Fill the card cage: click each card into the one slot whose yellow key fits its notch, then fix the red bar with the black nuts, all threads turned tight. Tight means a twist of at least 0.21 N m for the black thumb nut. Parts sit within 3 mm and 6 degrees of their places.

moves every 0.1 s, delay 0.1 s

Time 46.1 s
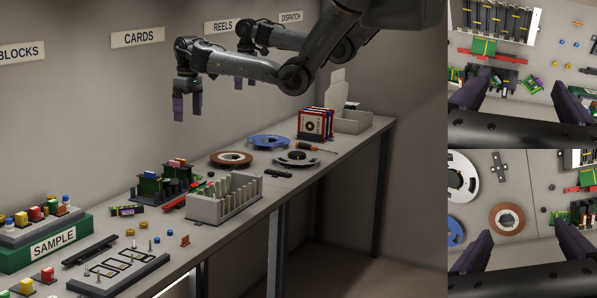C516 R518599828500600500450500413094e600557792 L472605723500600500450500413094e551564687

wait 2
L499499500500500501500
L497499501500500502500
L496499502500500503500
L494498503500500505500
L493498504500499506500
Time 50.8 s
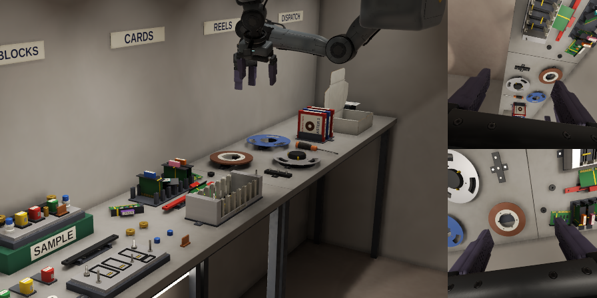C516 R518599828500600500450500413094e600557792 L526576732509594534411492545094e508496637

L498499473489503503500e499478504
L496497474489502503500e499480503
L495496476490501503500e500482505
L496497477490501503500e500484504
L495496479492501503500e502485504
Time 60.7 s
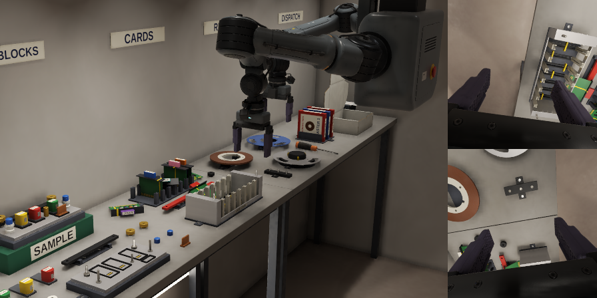C516 R548629822500600500587500451094e613535845 L522629707500600500413500550094e508533640

B528523500
B537530499
B543535499
B546538499
B547539500
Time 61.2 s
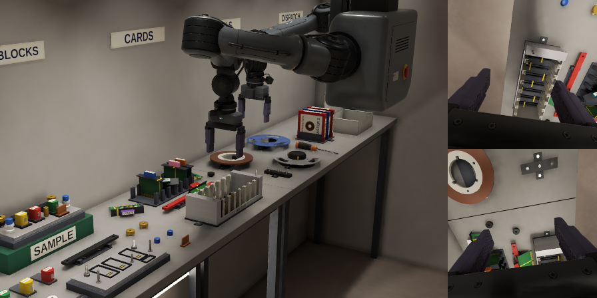C516 R524629819500600500587500451094e592535842 L498629704500600500414500550094e487533637

B546538500
B542535499
B537531499
B529524500
B520516500
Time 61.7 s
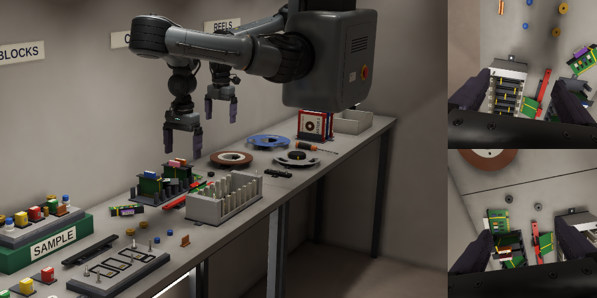C516 R493629813500600500587500450094e561535836 L467629698500600500414500550094e456533632

B510508500
hold
hold
hold
hold
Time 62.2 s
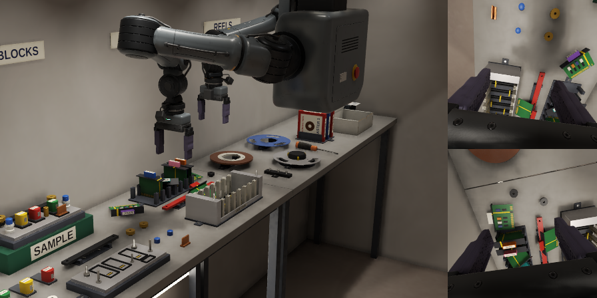C516 R489629813500600500587500450094e554535835 L463629698500600500414500550094e449533631

hold
hold
L499501500500499500466
L495506502500497500500
L490512506499494500500
L482521510498488500500
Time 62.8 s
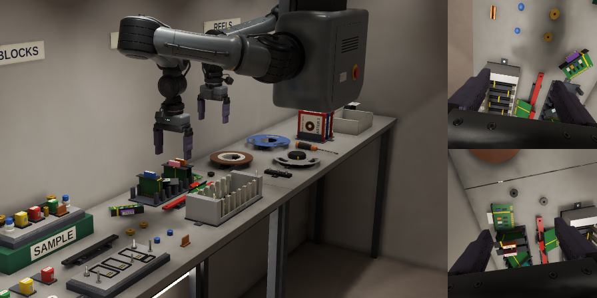C516 R489629813500600500587500450094e554535835 L463629698500600500413500549094e449534631

L474530514498483499500
L470535515498481500500
L468536516498480501500
L468536517498479501500e496518527
L468536517498479500500
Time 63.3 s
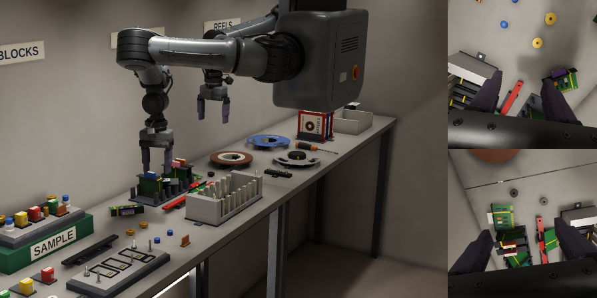C516 R489629812500600500587500450094e554535835 L448646705501600496402502519060e445543643

L467537517498479501500
L468537517498479501500
L470535516498480501500
L472531515498482502500
L478524511498487502500
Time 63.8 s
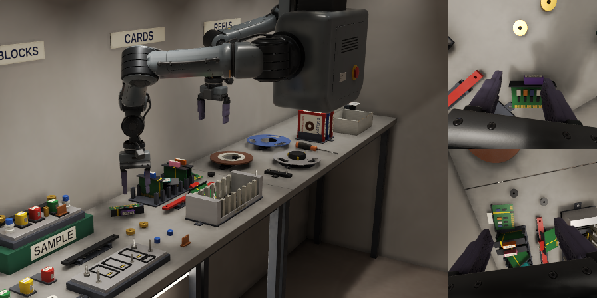C516 R489629813500600500587500450094e554535835 L430666713504600492402502479060e445557660

L486516507499492501500
L493507503500496501500
hold
L500500500500500500500
hold
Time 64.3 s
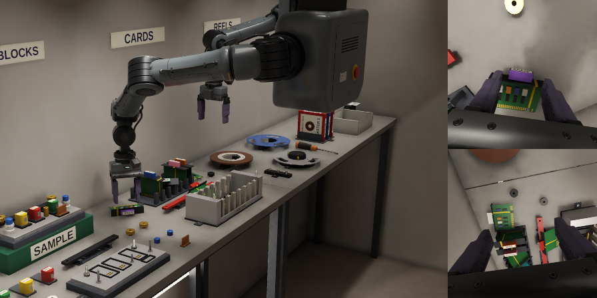C516 R489629812500600500587500450094e554535835 L423674717503600491406500465060e447563668

hold
L501504500
L501509500
L502515499
L501518499
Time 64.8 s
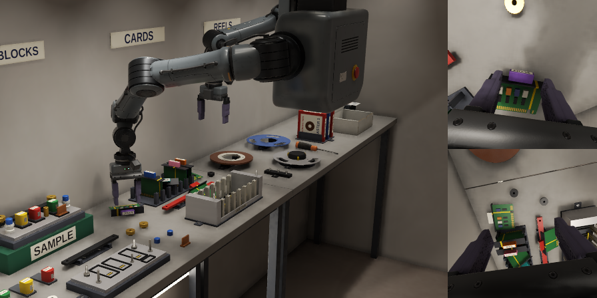C516 R489629812500600500587500450094e554535835 L423675717503600491406500465060e448565669

L501518498e503508506
L501515498
L500509500
L499505500
L500503500
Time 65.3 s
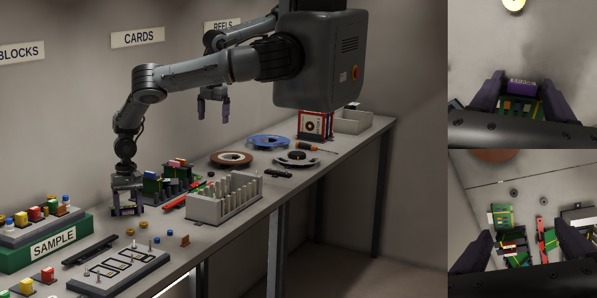C516 R489629813500600500587500450094e554535835 L424684716503600491406500465060e449569672

hold
hold
L499499500500499500460
L499499499500499500460
L500500499500500500460
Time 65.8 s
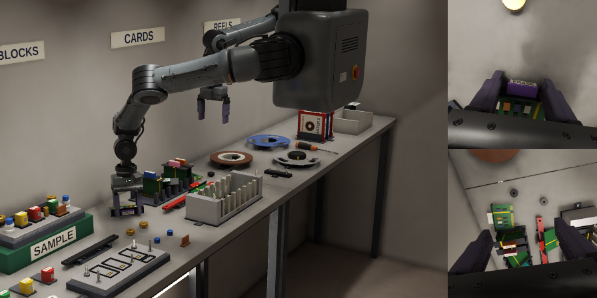C516 R489629813500600500587500450094e554535835 L424685716503600491406500465060e449570672

hold
L500500500500500500460
L500500501500500500460
L500500501500500500490
L500500500500500500490
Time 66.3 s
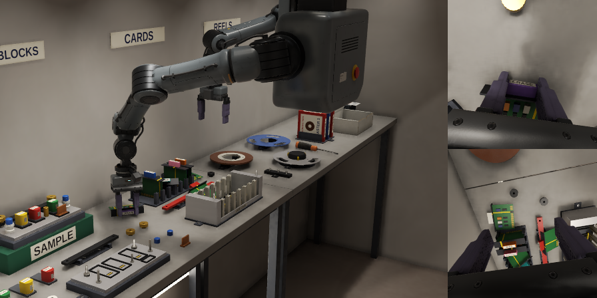C516 R489629813500600500587500450094e554535835 L424685716503600491406500465043e449570672

L500500500500500500490
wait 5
L500498500
L500494500
L500487500500501500500
L500480500501503500500
L502475502504514500500
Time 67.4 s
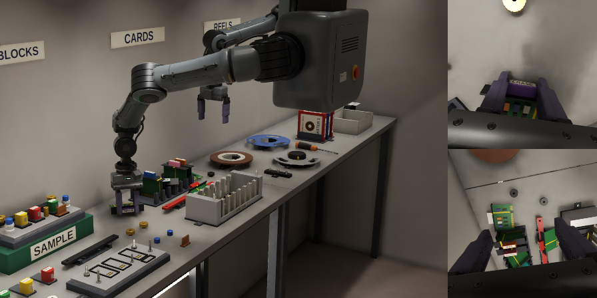C516 R489629813500600500587500450094e554535835 L424683716503600491406500465043e449568670

L504473504507525501500
L507473506508529502500
L511475508508530502500e495474480
L515478509507530503500
L518481511507530505500
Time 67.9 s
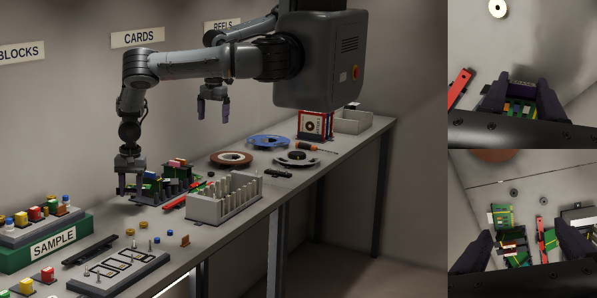C516 R489629812500600500587500450094e554535835 L427668719498600502400498508043e445555659

L520484512507530506500
L522486513506530506500
L522487514506529507500e499496488
L522487513506529508500
L522487513506530509500
